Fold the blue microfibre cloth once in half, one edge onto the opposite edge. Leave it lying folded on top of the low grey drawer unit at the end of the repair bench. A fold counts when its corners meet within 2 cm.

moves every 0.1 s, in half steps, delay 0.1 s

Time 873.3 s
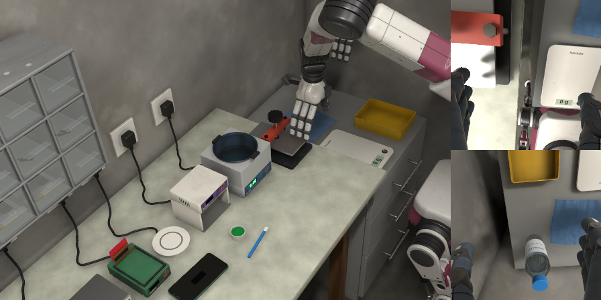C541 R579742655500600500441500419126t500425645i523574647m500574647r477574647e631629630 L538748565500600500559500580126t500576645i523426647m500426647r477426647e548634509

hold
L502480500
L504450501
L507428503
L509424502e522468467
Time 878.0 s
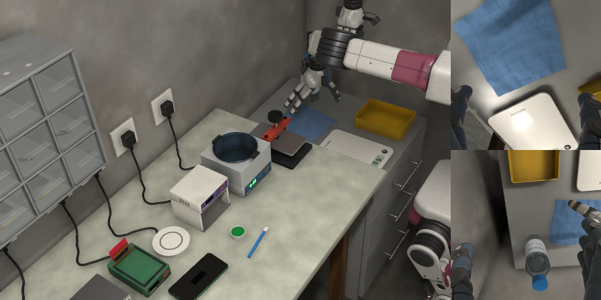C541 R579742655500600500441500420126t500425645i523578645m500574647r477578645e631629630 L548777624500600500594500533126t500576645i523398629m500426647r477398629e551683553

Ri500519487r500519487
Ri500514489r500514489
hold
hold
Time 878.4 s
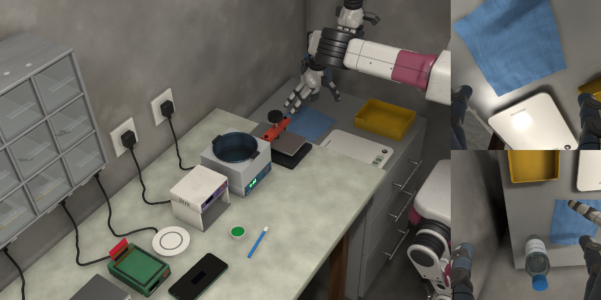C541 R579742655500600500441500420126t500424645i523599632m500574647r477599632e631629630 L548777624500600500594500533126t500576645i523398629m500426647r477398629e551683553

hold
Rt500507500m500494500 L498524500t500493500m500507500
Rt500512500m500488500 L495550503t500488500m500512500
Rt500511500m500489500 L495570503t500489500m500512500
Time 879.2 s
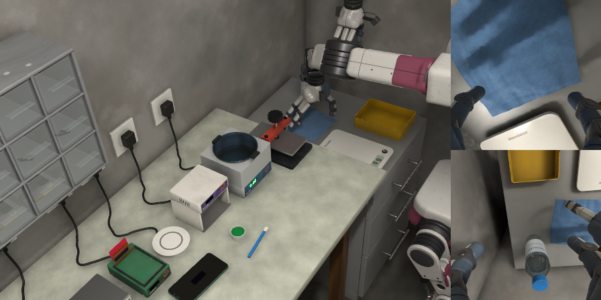C541 R579742655500600500441500420098t500440645i523603629m500555646r477603629e631629630 L547794625500600500594500533098t500561645i523398629m500445647r477398629e556697557

Rt500507500m500487500 L498510500t500493499m500505500
Rt500508500m500488500 Lt500492499m500505500
Rt500508500m500488500 Lt500492499m500504500
Rt500509500m500488500 Lt500491500
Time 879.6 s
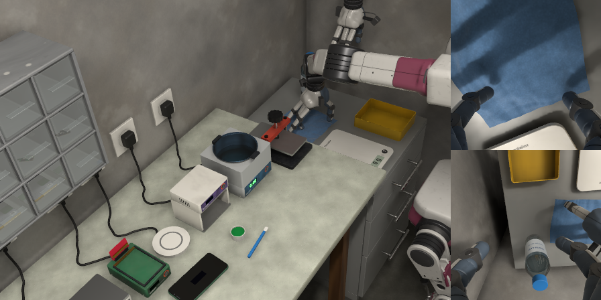C541 R579742655500600500441500420077t500447645i523603629m500541647r477603629e631629630 L547797625500600500594500533082t500553645i523398629m500453647r477398629e556698557

Rt500509500m500488500 L500504500t500498501i500501501m500509500r500501501e497508496
Rt500509500m500490500 L500508500t500501500i500499500m500501500r500499500
Rt500509500m500495500 L500512500t500498500m500499500
Rt500509500m500497500 L498510500t500496500
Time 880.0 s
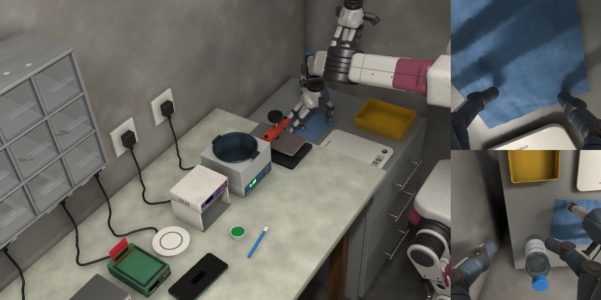C541 R579742655500600500441500420055t500456645i523603629m500528647r477603629e631629630 L547798625500600500594500533073t500550645i523397629m500459647r477397629e556700557

Rt500511500m500498500 L500512500t500496500
Rt500512500 L500512500
Rt500502499m500496499 L502512500
Rt500508498i500497503m500486496r500497503 L500512500
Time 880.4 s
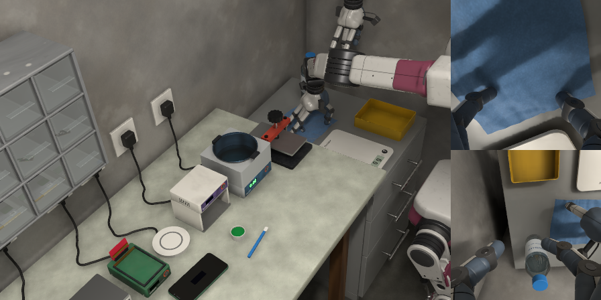C541 R579742655500600500441500420043t500466645i523603629m500526647r477603629e631629630 L547800625500600500594500533072t500546645i523399630m500456647r477399630e557701558

Rt500502500i500500501m500499500r500500501 L500500500
Rt500509498i500497502m500492498r500497502
Rt500516496i500496503m500485495r500496503
Rt500520494i500494505m500477490r500494505
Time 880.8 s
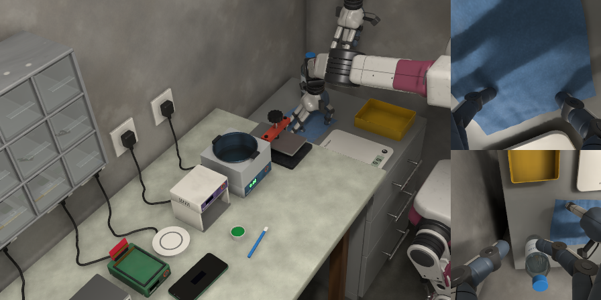C541 R579743655500600500441500420028t500472644i523599632m500518645r477599632e631629630 L547800625500600500594500533072t500546645i523399630m500456646r477399630e557701558

Rt500517495i500495504m500482492r500495504
Ri500496503m500492496r500496503
Rt500486505i500508493m500525509r500508493
Rt500485505
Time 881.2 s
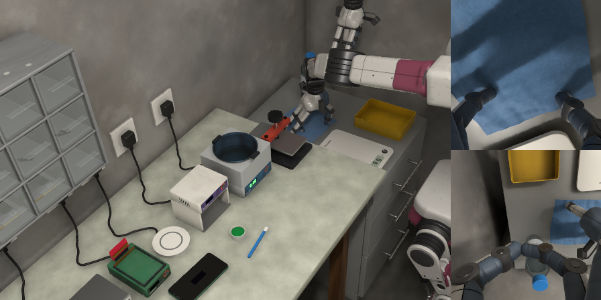C541 R579742655500600500441500420000t500487640i523592638m500501638r477592638e631629630 L547800625500600500594500533072t500546645i523399630m500456646r477399630e557701558

L498500492
L496500482
Ri500506495r500506495 L494502473500498500500
L494502469500496500500
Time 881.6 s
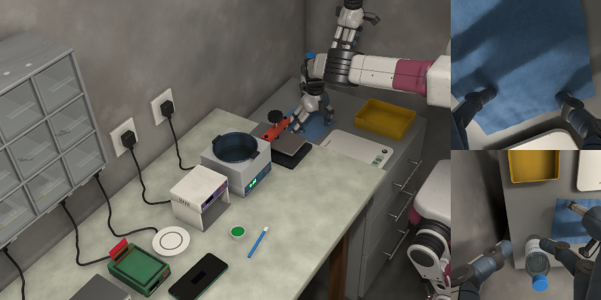C541 R579742655500600500441500420034t500473645i523597634m500525647r477597634e631629630 L546800623500600500594500533072t500546645i523399630m500456647r477399630e555699555

Ri500504496r500504496 L494502473500496500500
Ri500503497r500503497 L494500481
L496494489500498498500
L497486495
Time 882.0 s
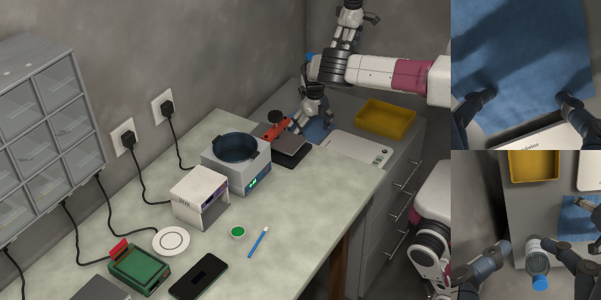C541 R579742655500600500441500420035t500473645i523602630m500526647r477602630e631629630 L545800617500600500594500535072t500546645i523399630m500456647r477399630e551697552

L498478498500500500500
L498476498
L489476494500506500500
L475478489500514500500
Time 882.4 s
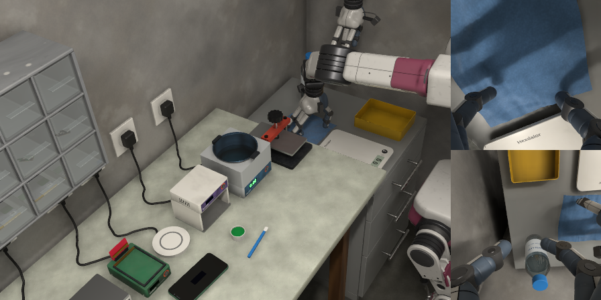C541 R579742655500600500441500420035t500473645i523603629m500526647r477603629e631629630 L544796617500600500594500535072t500546645i523399630m500456647r477399630e550693550

L462480485500522498500e483496477
L451480481500528498500e483500475
L443482479500532500500e484500473
L438482478500536500500e485500476
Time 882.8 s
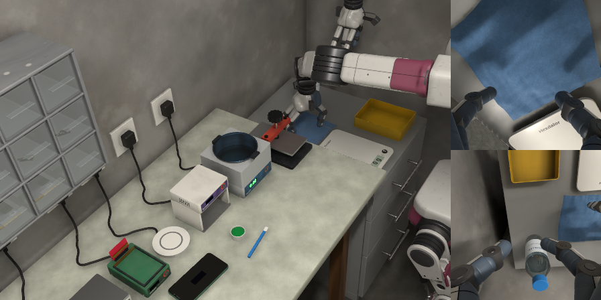C541 R579742655500600500441500420035t500473645i523603629m500526647r477603629e631629630 L537792614501600500598499521072t500546645i523399630m500456647r477399630e547692547

L440484477500536500500e487502478
L440486477500534500500
L449486482500530500500
L460490484500524500500
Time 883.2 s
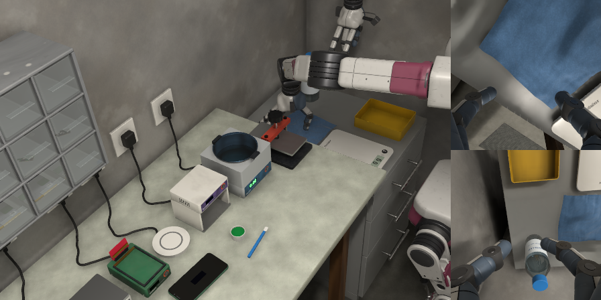C541 R579742655500600500441500420035t500473645i523603629m500526647r477603629e631629630 L524788609501600500600499495072t500546645i523399630m500456647r477399630e544692542

L476494491500514502500
L489498496500506502500
hold
hold
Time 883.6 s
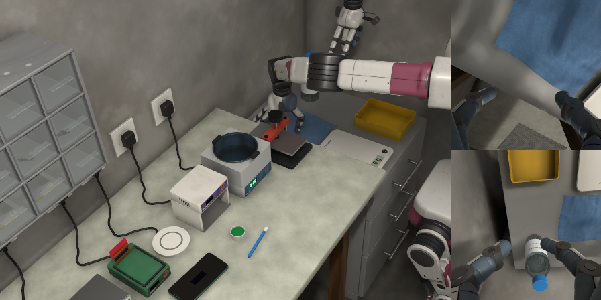C541 R579742655500600500441500420035t500473645i523603629m500526647r477603629e631629630 L518787607500600501599500483072t500546645i523399630m500456647r477399630e543692540

hold
R500502498
R495508495500502498500
R487516486498506498500e489516506
R481526477497508496500e487524517
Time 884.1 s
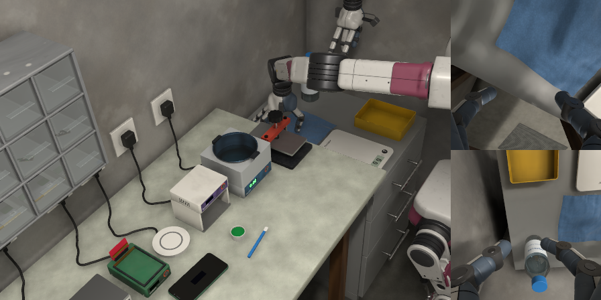C541 R578744654501600499439500421035t500473645i523603629m500526647r477603629e630631630 L518787607500600501599500483072t500546645i523399630m500456647r477399630e543692540

R474536471497512495500e484536522
R468544464497518495500e478546523
R461548457497522495500e473554520
R456552452499526496500e474562522
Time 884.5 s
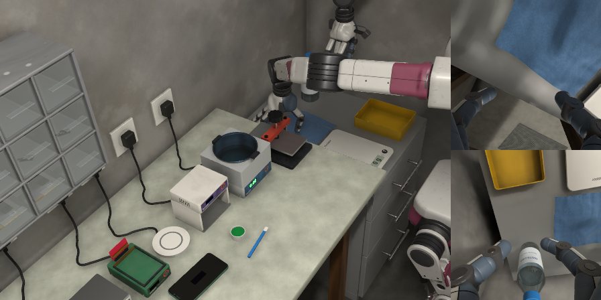C541 R573752647504600497431501427035t500473645i523603629m500526647r477603629e626637633 L518787607500600500599500483072t500546645i523399630m500456647r477399630e543692540

R453558448500532498500e474570522
R451560451500538498500e473578520
R450560453500544500500e478584521
R449558459500550502500e482588522
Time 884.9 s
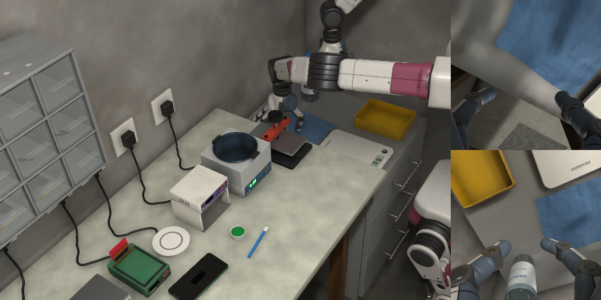C541 R563764637507600496416503446035t500473645i523603629m500526647r477603629e620652637 L518787607500600501599500483072t500546645i523399630m500456647r477399630e543692540

R451556467501556504500e486590519
R454558477503562504500e491590514
R461556487503566504500e494588511
R469554496503568504500e500584508
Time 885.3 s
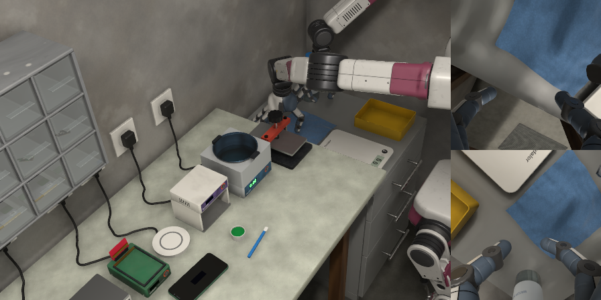C541 R552776630503600495401503486035t500473645i523603629m500526647r477603629e617672641 L518787607500600501599500483072t500546645i523399630m500456647r477399630e543692540

R475554505505566503500e503580505
R482554514505564503500e505574503
R491552518504562501500e509566502
R498544521504556501500e510556500
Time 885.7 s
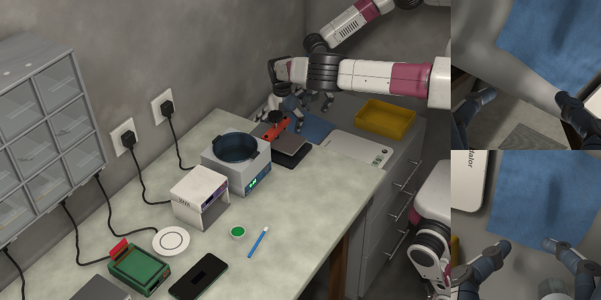C541 R547789633500600497408501540035t500473645i523603629m500526647r477603629e617693642 L518787607500600501599500483072t500546645i523399630m500456647r477399630e543692540

R504540520504546499500e508546498
R504532518504536499500e508536498
R505524513502526500500e506526501
R502512508502516502500e504512501
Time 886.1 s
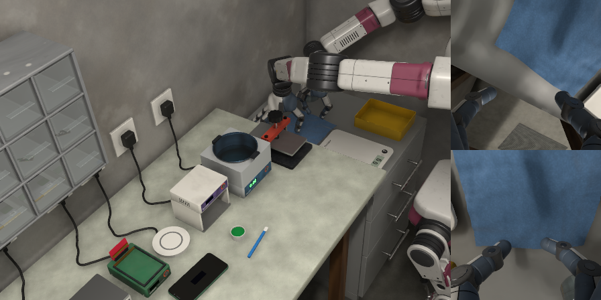C541 R548795636500600499422501562035t500473645i523603629m500526647r477603629e619700641 L518787607500600500599500483072t500546645i523399630m500456647r477399630e543692540

hold
R500502500
hold
hold
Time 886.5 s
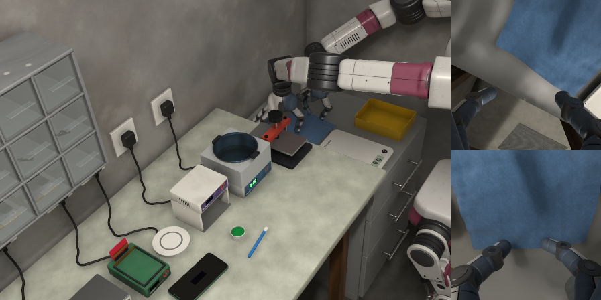C541 R549797637500600500425500566035t500473645i523603629m500526647r477603629e619702641 L518787607500600500599500483072t500546645i523399630m500456647r477399630e543692540

hold
R499502504
R497508507
R497512507
R499514504500498500500
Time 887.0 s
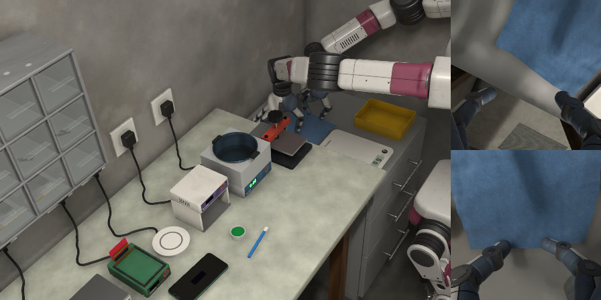C541 R548797638500600500425500566035t500473645i523603629m500526647r477603629e619702641 L518787607500600500599500483072t500546645i523399630m500456647r477399630e543692540

R498514502
hold
hold
R500502500
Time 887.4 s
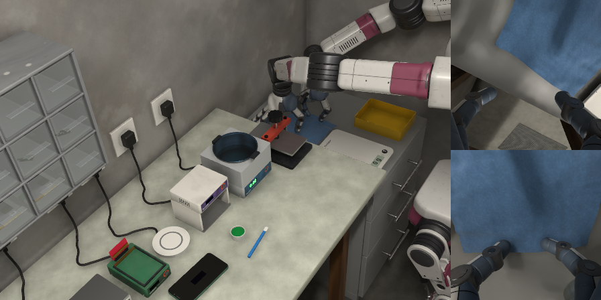C541 R548800638500600500424500565035t500473645i523603629m500526647r477603629e619705639 L518787607500600500599500483072t500546645i523399630m500456647r477399630e543692540

R500504500
hold
R500502500
hold
hold
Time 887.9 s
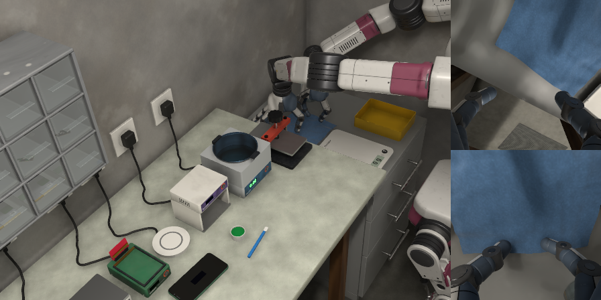C541 R548800638500600500424500565035t500473645i523603629m500526647r477603629e619705639 L518787607500600500599500483072t500546645i523399630m500456647r477399630e543692540

Rt500499500
R500504500
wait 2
Rt500505500m500495500
hold
R500506500
Rt500505500m500495500
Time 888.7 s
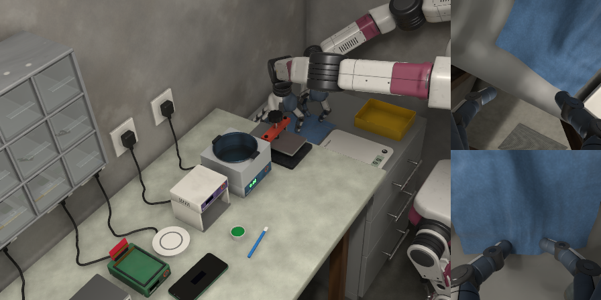C541 R548800638500600500424500565029t500476645i523603629m500522646r477603629e618705638 L518787607500600500599500483072t500546645i523399630m500456647r477399630e543692540

R502504500t500504500m500495500
Rt500504500
Rt500504500m500496500
Rt500504500m500496500
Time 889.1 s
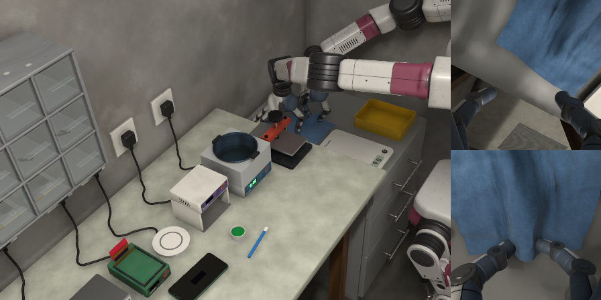C541 R548800638500600500424500565021t500479645i523603629m500518646r477603629e619705639 L518787607500600500599500483072t500546645i523399630m500456647r477399630e543692540

Rt500504500m500496500
Rt500504500m500496500
Rm500496501
Rt500503501m500496501
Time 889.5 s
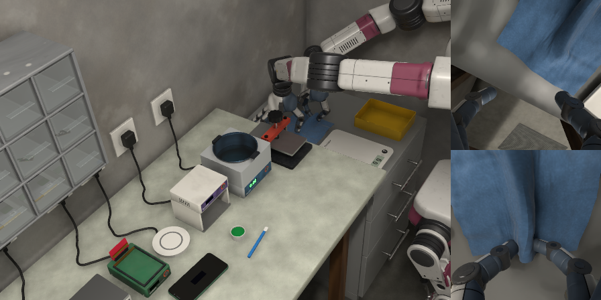C541 R548800638500600500424500565012t500484644i523603629m500513646r477603629e619705639 L518787607500600500599500483072t500546645i523399630m500456647r477399630e543692540

Rt500503501m500496501
R500506500t500504501m500495500
Rt500505500m500495500
Rt500505500m500495500
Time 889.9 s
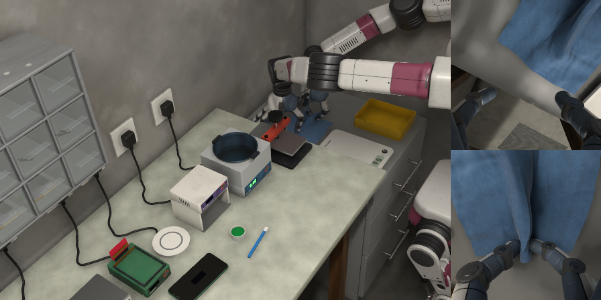C541 R548800638500600500424500565002t500488645i523603629m500507647r477603629e619705638 L518787607500600501599500483072t500546645i523399630m500456647r477399630e543692540

R500504502t500505500m500495500
Rt500501500m500499500
Rt500505498i500499501m500493497r500499501
Rt500509496i500495505m500487494r500495505
Rt500511495i500494505m500484492r500494505
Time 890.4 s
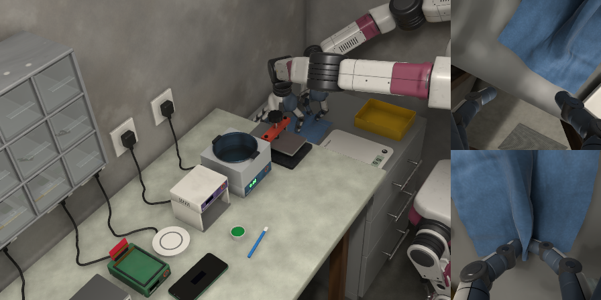C541 R548800638500600500424500565000t500489645i523602629m500506647r477602629e619705639 L518787607500600500599500483072t500546645i523399630m500456647r477399630e543692540

Ri500494505r500494505
R502504500i500494505r500494505
Ri500494505r500494505
Rt500510496i500493505r500493505
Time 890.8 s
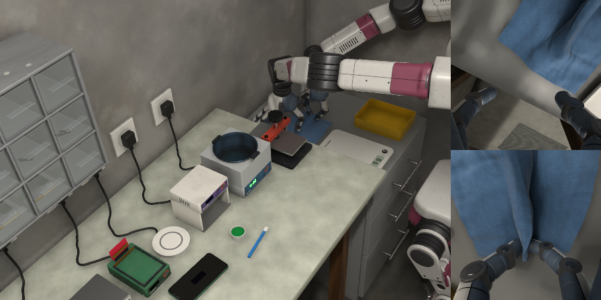C541 R548800638500600500424500565000t500489645i523596635m500506647r477596635e619705639 L518787607500600500599500483072t500546645i523399630m500456647r477399630e543692540

hold
hold
R500502500507500507500i500496503r500496503 L503506504500508500500t500492500m500508500
R502500500515500515500i500495503r500495503 L507512507500516500500t500489500m500512500
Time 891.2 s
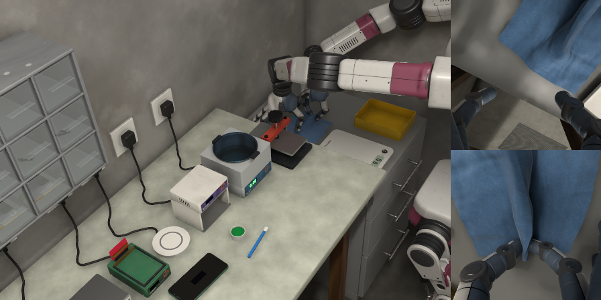C541 R548800638499600501424499565000t500489645i523589640m500506647r477589640e619705639 L518787607500600501598500483072t500546645i523399630m500456647r477399630e543692540

R502500500519500523500i500496502r500496502 L510516508500522500500t500489500m500512500
R504498499522500526500i500499500r500499500 L510516508500526500500t500488500m500512500
R504498497522500526500i500499500r500499500 L510518508500528500500t500498499m500504499
R504498497521500524500i500497502r500497502e497466505 L512518510500530500500t500489497i500501501m500516496r500501501
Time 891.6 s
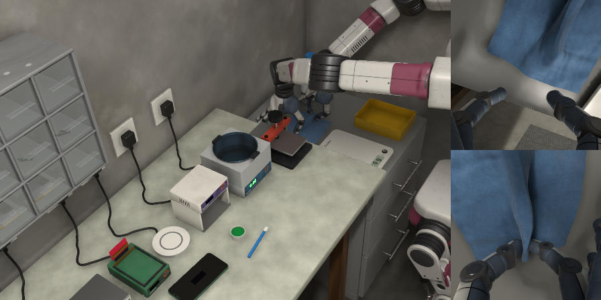C541 R548799638480596517427474563000t500489645i523585642m500506647r477585642e620694645 L521790609500600500593500464045t500533645i523399630m500471647r477399630e545695543

R502498498516500521500i500495502r500495502 L512520510500530500500t500495500i500499499m500503500r500499499
R502498498513500516500 L512520510500530500500t500490498i500501500m500512497r500501500
Ri500498501r500498501 L510516508500528500500t500499501i500498498m500496502r500498498
R500500498503500504500i500497501r500497501 L509516506500524500500t500500501i500497497r500497497
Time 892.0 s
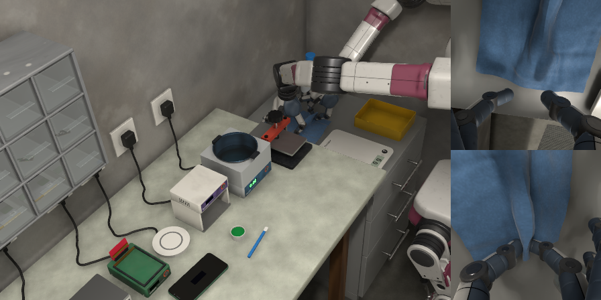C541 R548799638469591526430460559000t500489645i523580644m500506647r477580644e619691645 L523794611500600500583500444028t500526644i523401633m500480645r477401633e547698545

R500500500 L509514506500520500500i500497498r500497498e507518505
L509512504500516500500i500496496r500496496
L502506502500510500500i500497497r500497497
Li500498498r500498498
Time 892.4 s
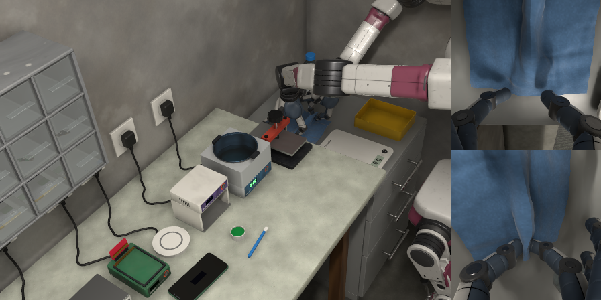C541 R548799638469591527431459559000t500489645i523577645m500506647r477577645e619690645 L525796612500600500575500434036t500528645i523398630m500474647r477398630e548700546

hold
hold
L502502500500498500500
L504506499500496500500
L504512499
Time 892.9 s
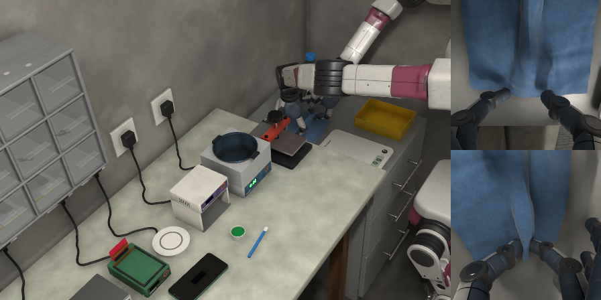C541 R548799638469591527431459559000t500489645i523577645m500506647r477577645e619690645 L525797612500600500576500435036t500528645i523397629m500474647r477397629e548700546

L502514500500498500500
L502516500500498500500
L500516500
L500514500
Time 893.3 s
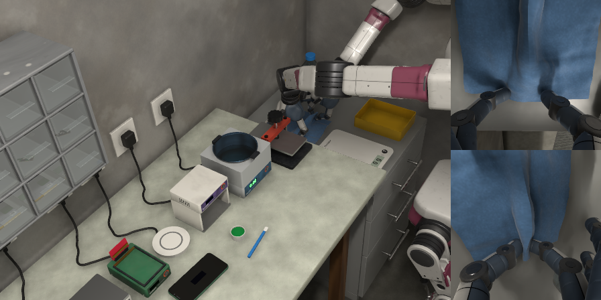C541 R548799638469591527431459559000t500489645i523577645m500506647r477577645e619690645 L525799612501600500577500436036t500528645i523397629m500474647r477397629e549702546

L500510500
hold
hold
hold
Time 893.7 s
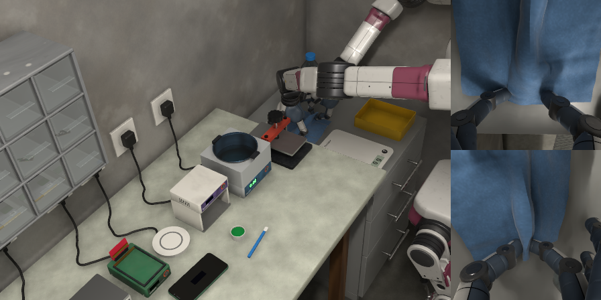C541 R548799638469591527431459559000t500489645i523577645m500506647r477577645e619691645 L525800612500600500577500436035t500528645i523397629m500474646r477397629e550703547

hold
L502506500t500496500m500503501
Lt500495500m500504501
hold
L502504498t500495500m500505500
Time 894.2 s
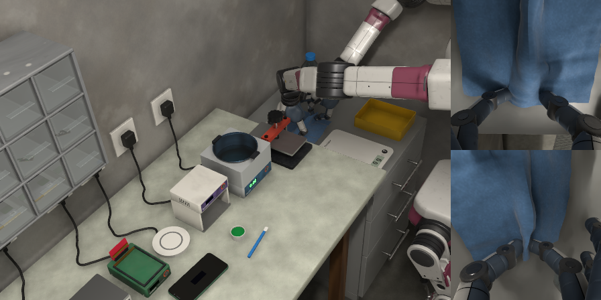C541 R548799638469591527431459559000t500489645i523577645m500506647r477577645e619691645 L525800612500600500577500436030t500525645i523397629m500477646r477397629e550703547

Lt500495500m500505500
Lt500495500m500505500
Lt500495500m500504500
L500506500t500496500m500504500
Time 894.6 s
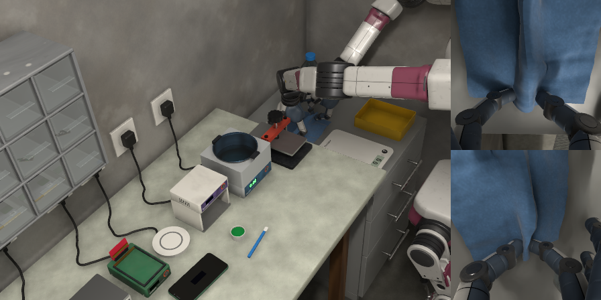C541 R548799638469591527431459559000t500489645i523577645m500506647r477577645e619691645 L525800612500600500577500436020t500520645i523397629m500482646r477397629e549703547

Lt500496500m500504500
Lt500496500m500504500
Lt500496500m500504500
Lt500496501m500504501
